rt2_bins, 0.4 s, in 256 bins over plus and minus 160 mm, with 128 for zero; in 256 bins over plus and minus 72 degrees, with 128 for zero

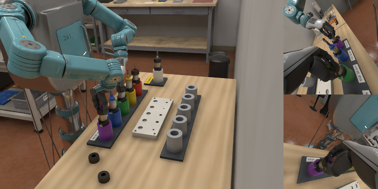R 324 -194 150, 1 -1 -100, -81 59 -1, 33, tips 15 22 124, 24 71 125, 6 70 125. L 323 5 151, 0 1 -100, -38 93 1, 33, tips 16 -23 124, 24 -71 125, 6 -71 125. Base. Camera 805 -1007 702, -31 83 -47, 95 32 -6

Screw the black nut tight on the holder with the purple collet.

0 129 128 128 128 128 48 206 128 128 128 128 128 128 128 128 128 128 129 128 128 128 49 207 128 128 128 128 128 128 128 128 128 128 128 128
